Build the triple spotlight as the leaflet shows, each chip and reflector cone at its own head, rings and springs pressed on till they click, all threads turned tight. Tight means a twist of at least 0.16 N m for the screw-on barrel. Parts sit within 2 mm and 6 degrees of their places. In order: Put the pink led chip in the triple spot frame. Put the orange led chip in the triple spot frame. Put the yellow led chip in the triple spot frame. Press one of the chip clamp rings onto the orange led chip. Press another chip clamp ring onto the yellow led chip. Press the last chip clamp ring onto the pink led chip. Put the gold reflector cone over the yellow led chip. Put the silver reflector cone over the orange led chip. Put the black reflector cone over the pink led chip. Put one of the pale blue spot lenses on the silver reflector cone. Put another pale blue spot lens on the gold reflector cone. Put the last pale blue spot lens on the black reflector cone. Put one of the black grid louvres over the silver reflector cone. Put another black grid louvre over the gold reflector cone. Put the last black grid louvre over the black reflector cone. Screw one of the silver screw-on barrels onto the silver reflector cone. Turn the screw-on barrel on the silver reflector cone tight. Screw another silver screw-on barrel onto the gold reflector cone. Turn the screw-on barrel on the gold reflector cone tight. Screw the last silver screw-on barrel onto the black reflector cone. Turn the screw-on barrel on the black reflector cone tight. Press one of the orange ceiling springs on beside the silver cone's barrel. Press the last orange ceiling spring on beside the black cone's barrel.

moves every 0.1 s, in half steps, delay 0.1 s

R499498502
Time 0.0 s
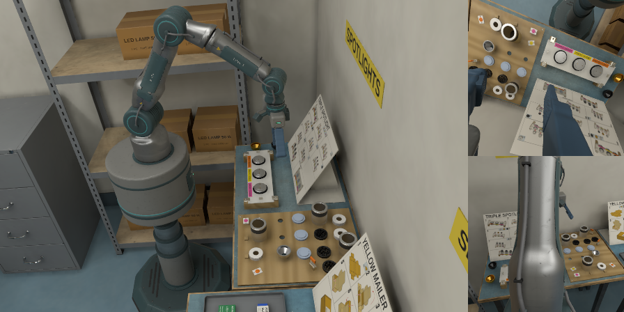C537 R517728562501600500495500600090e437615584

B500496500
B500487500
B500474500
R497498495 B501461500
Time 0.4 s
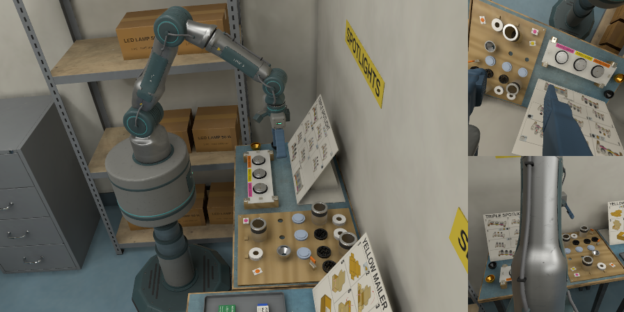C537 R517728560501600499495501600090e437615582

B501450500
B501442500
B500436500
B500433500
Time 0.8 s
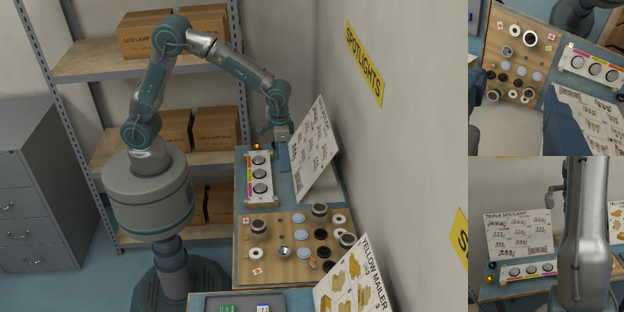C537 R518728538501600500495500600090e438615563

B501434500
B501438500
B501445500
B500455500
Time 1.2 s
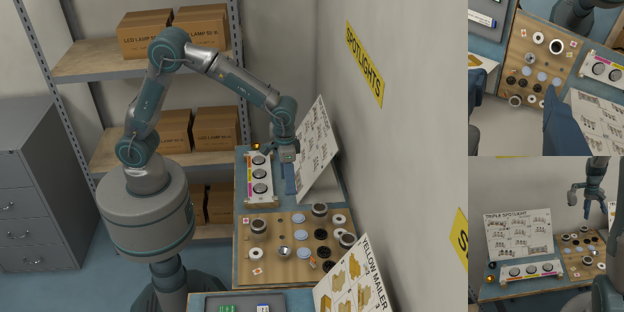C537 R520728511500600500495500600090e440615536

B500466500
B500479500
hold
hold
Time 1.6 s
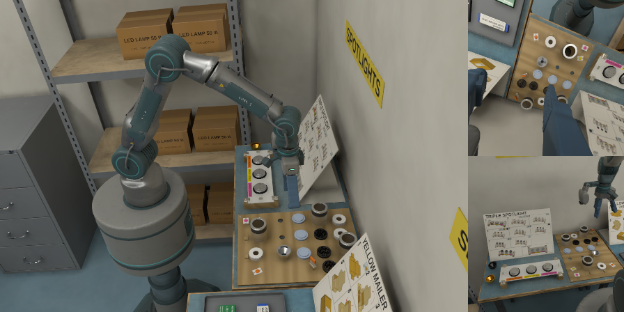C537 R521728499501600500495500600090e441615521

hold
hold
hold
hold
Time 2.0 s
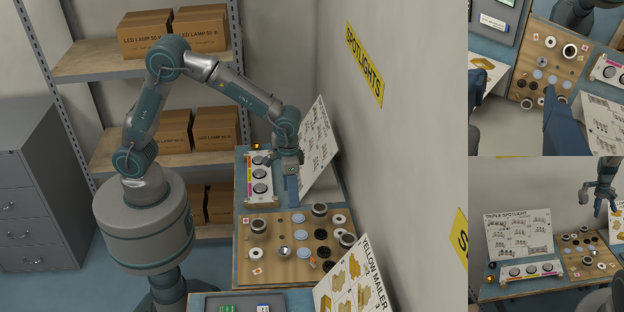C537 R521728499501600500495500600090e441615521

hold
hold
R499502502
R497512500e504516498
R497526500e503532500
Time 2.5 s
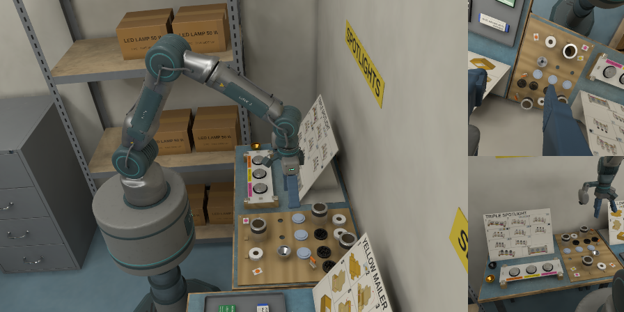C537 R521728499501600500495500600090e441616521

R496538502e503544500
R497548503e506548499
R497550503e508548499
R499546502e507546498
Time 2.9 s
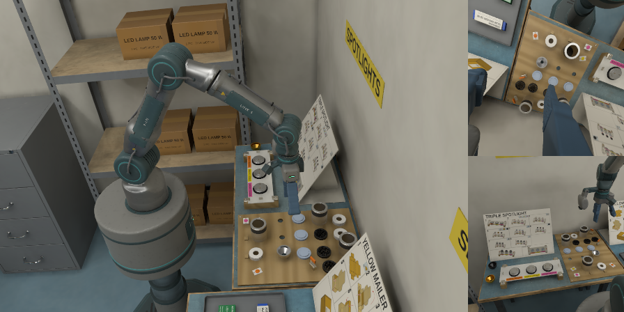C537 R521736499501600500495500600090e441623521

R499540502e506544499
R497540500e504544498
R497538500e503544500
R499538502e503544500
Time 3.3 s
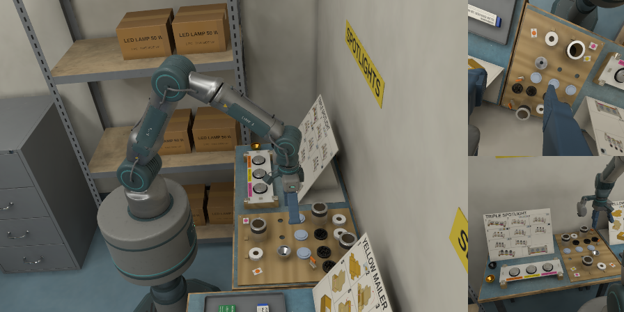C537 R521746499500600500495500600090e442632521

R499538502e503544500
R499538502e503544500
R499540502e503544500
R499538502e503544500
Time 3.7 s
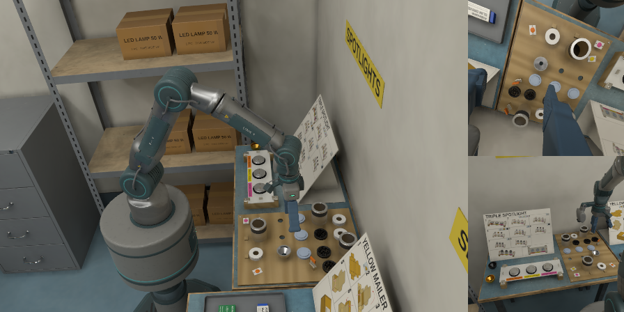C537 R521754499501600500495500600090e442641521

R496540502e503544500
R496538502e503544500
R497532500e500542500
R499518502e499534502
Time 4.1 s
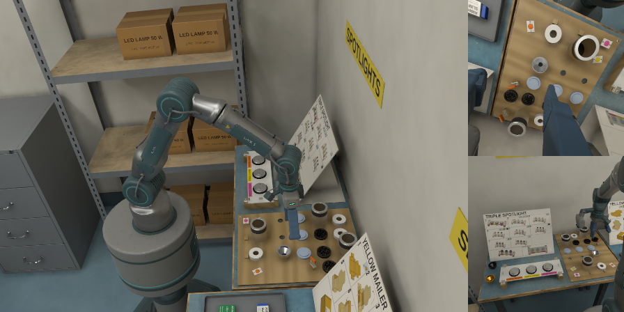C537 R520763499500600500495500600090e441650521

R499506502
hold
hold
hold
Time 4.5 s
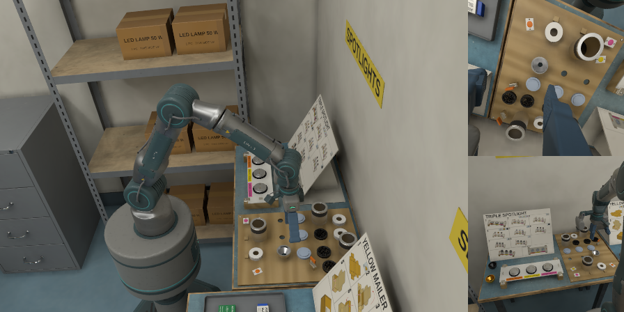C537 R521766499501600500495500600090e441654521

hold
R481500518
R463504537503502500500
R441506558506502499500
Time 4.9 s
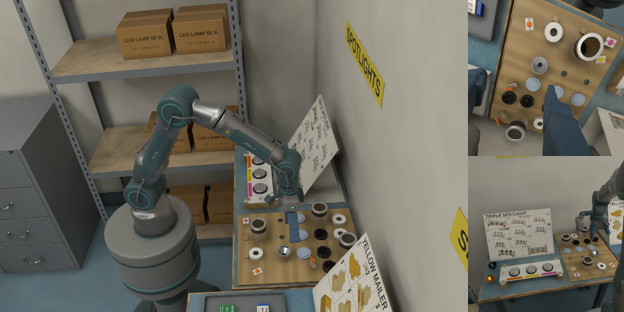C537 R520766500500600500495500600090e440653521

R429508569507504501460
R421508580512504502460
R418510583514504501460
R419510581514504501460
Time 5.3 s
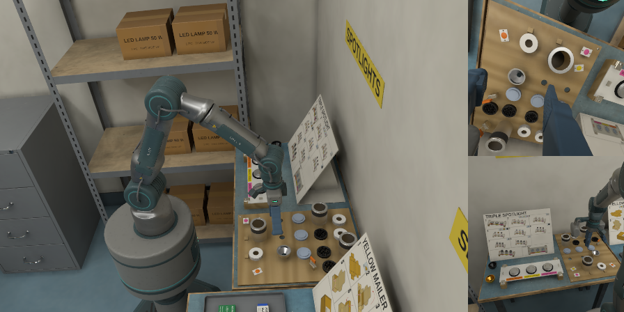C537 R506768514500600505498495600084e430648526

R419512581514506501474
R421518580514506501500
R424528575513504500500
R444552557513502500500
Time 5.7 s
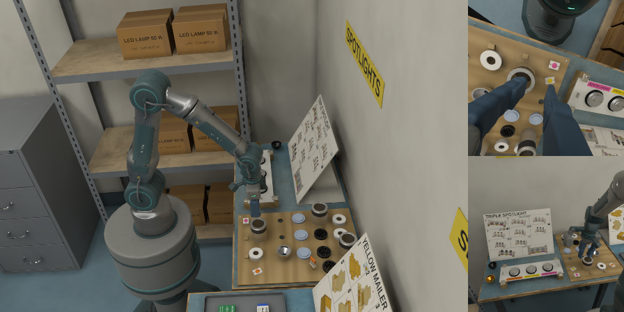C537 R490771530501599514501486599035e419644530

R464570535510502500500
R483568515
R493548505
R496524502
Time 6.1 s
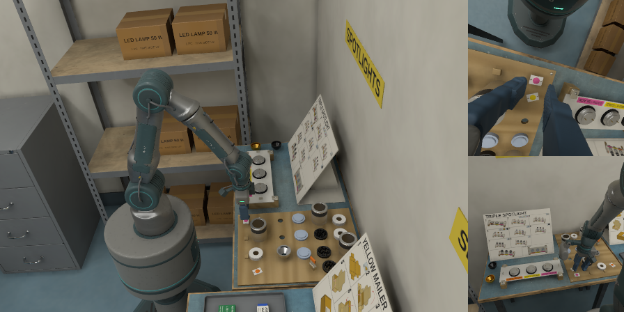C537 R482784539501598520503480598035e424646531

hold
hold
hold
hold
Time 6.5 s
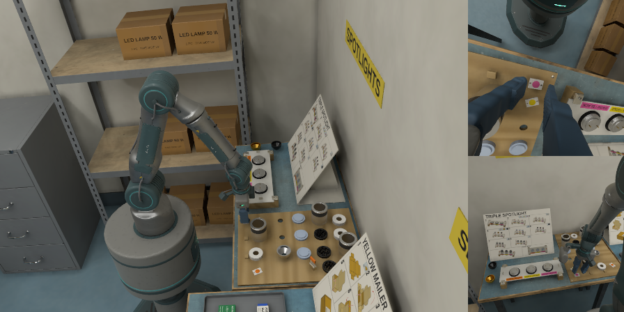C537 R481787539501598521503479598035e426646531

hold
hold
R498496499
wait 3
R499510502
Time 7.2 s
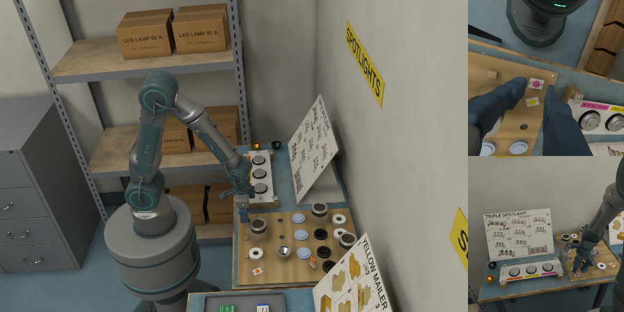C537 R481787539501598521503479598035e426646531

R500524503500496500500
R500532503
R499532502
R496526499
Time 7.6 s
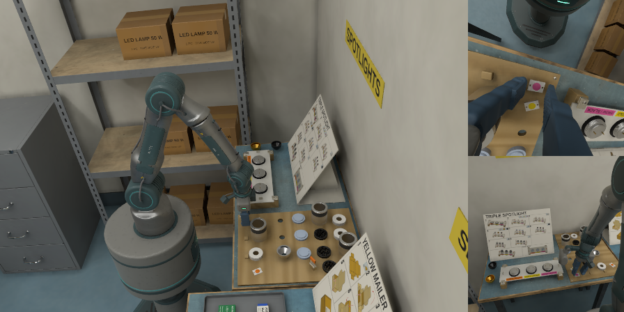C537 R482792539500598521501479598035e431648530

R498516499
R498506499
hold
hold
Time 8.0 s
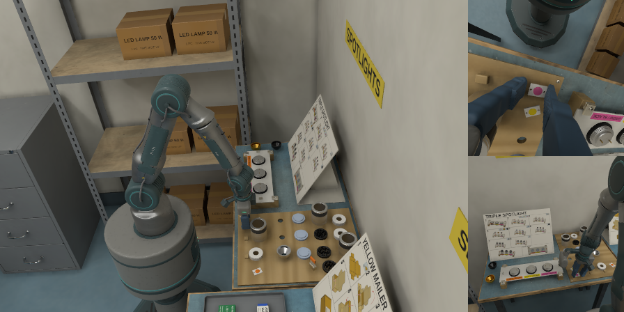C537 R482796539500598521501479598035e435650530

hold
R499498502500500500491
hold
hold
hold
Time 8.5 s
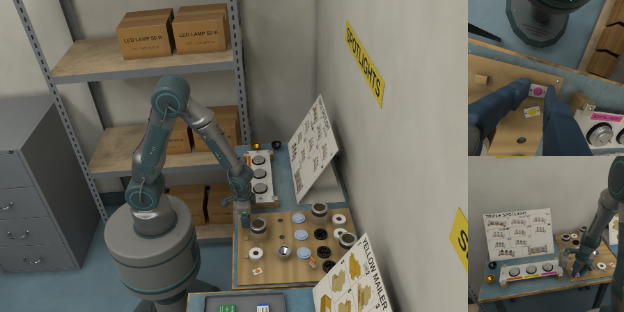C537 R482796539500598521501479598028e435650530

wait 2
R498476499
R502452504
R510432523
R516430547
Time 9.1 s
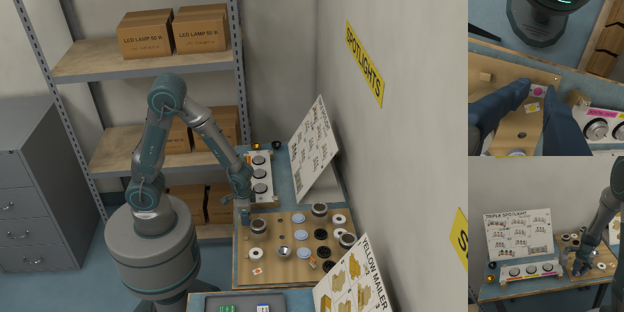C537 R482791539500598521501479598028e431648530

R528446571
R537468588500500500500
R540488597
R539496598501500498500
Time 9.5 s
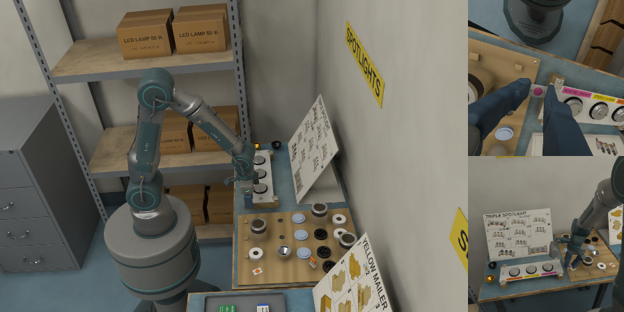C537 R487780552501598520501480598028e424646536

R537502594501500498500
R534504586
R524510566
R516512541
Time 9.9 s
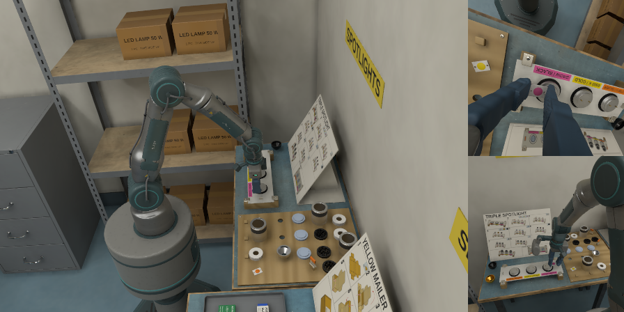C537 R495780572501598519501481598028e431649543

R506508518
hold
hold
hold
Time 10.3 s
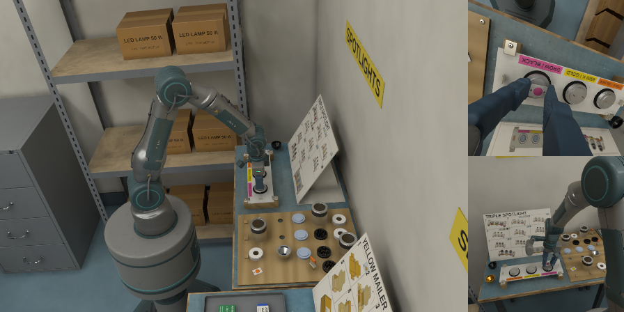C537 R498782578501598520501480598028e434650546

hold
hold
R500502500
R500504500500502500500
R500506500
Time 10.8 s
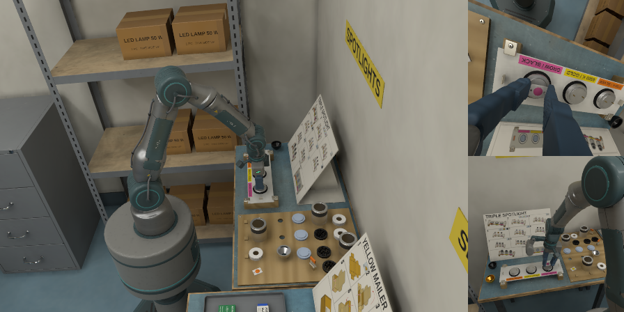C537 R498783577501598520501480598028e434650546

hold
R498500499
hold
hold
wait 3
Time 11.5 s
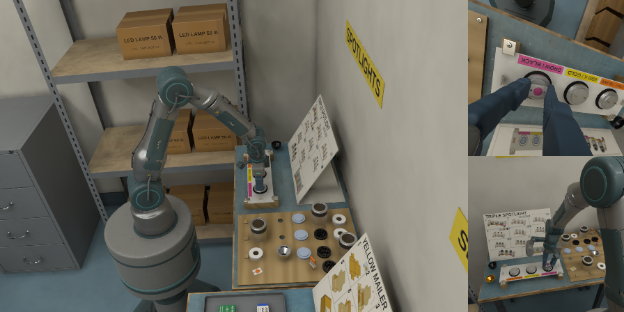C537 R498784578501598520502480598028e435651546

hold
R498498499
R498500499
R498502499
R498504499
hold
R498502499498500499504
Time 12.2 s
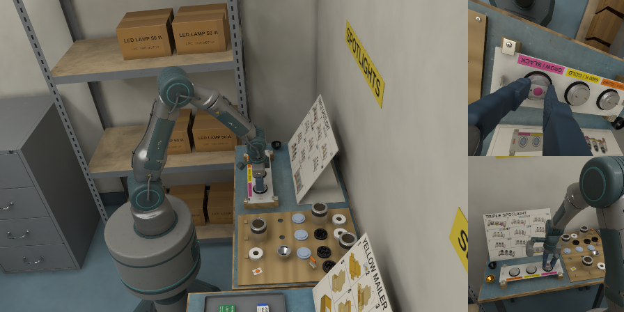C537 R498785578501598520502480598028e436651546

hold
R498500499500500500500
R498498499
hold
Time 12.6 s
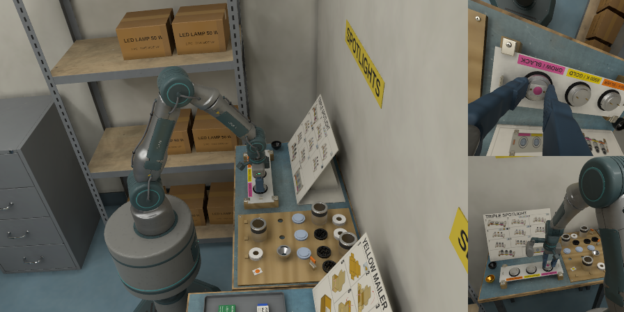C537 R498785577501598520502480598032e436651547

hold
R497480500
R497464497
R498454480500504500500
R498458455498510499503
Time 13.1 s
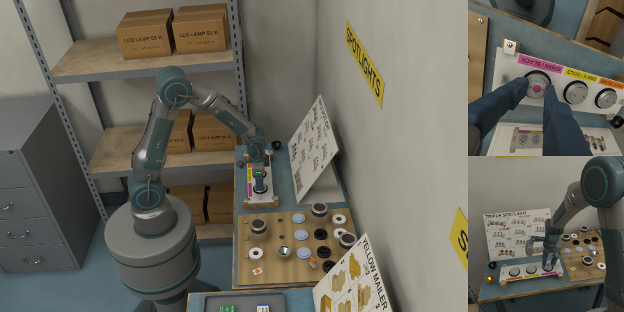C537 R498782578501598520502480598032e434650546

R497468423497518500500
R493482400496526502500
R493492387496532502500
R495496385494536501500
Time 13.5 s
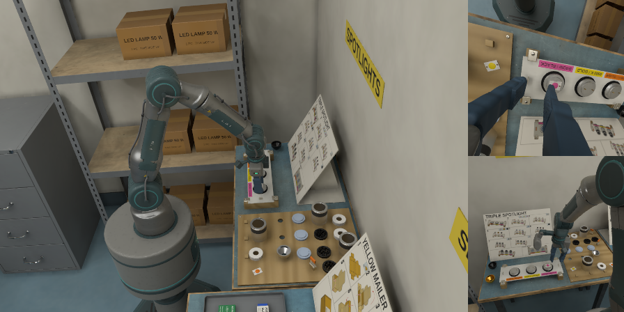C537 R497775563503598518514482597035e427647540

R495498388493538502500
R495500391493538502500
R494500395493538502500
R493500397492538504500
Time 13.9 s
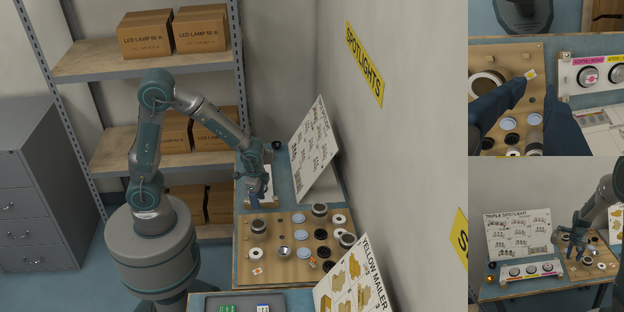C537 R497775540506599514539484591035e424646533

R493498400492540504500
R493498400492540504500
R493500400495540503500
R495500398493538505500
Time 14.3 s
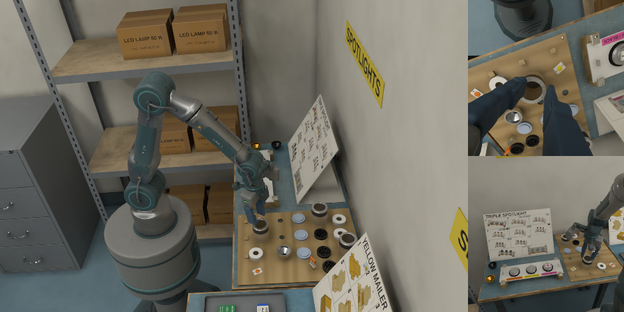C537 R496775519507599509563489577035e423646528

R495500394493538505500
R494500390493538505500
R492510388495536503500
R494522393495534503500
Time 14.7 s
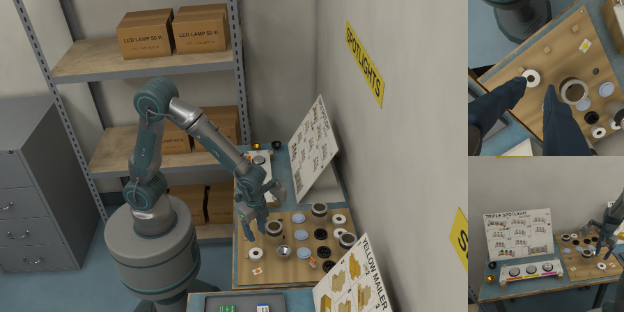C537 R495775497506600505582493557035e426647521

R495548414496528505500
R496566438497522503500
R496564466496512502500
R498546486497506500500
